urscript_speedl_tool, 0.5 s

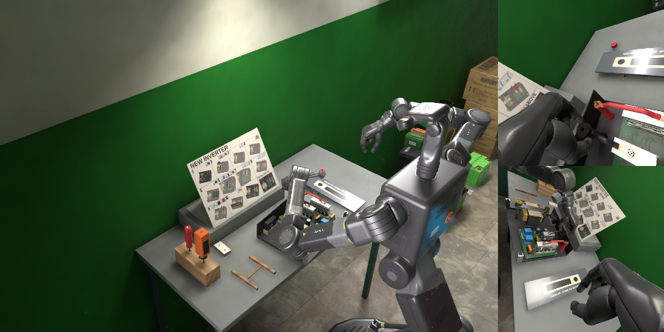R 517 1104 1690, 0 100 0, -100 0 1, 7, tips 15 31 124, 15 62 125, 6 43 74, -10 40 66, -21 39 60. L 189 1267 1574, 0 100 1, 16 1 -99, 15, tips 16 -26 124, 15 -68 124, 7 -45 63, -10 -42 56, -22 -42 51. Base. Camera 1375, 0 57 82, 100 1 0

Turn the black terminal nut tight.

speedl(in_tool([0.000, 0.000, 0.000, 0.00, 0.00, 0.00]), a=5) # right
rq_move(236) # right
set_thumb([0.000, 0.000, 0.000]) # right
set_index([0.000, 0.000, 0.000]) # right
set_middle([0.000, 0.000, 0.000]) # right
set_ring([0.000, 0.000, 0.000]) # right
set_little([0.000, 0.000, 0.000]) # right
speedl(in_tool([-0.001, -0.001, -0.001, 0.00, 0.00, -0.16]), a=5) # left
rq_move(209) # left
set_thumb([-0.002, 0.004, 0.002]) # left
set_index([0.000, -0.004, -0.001]) # left
set_middle([-0.002, 0.003, 0.022]) # left
set_ring([0.000, 0.004, 0.016]) # left
set_little([-0.001, 0.003, 0.013]) # left
set_base([0.000, 0.000, 0.000])
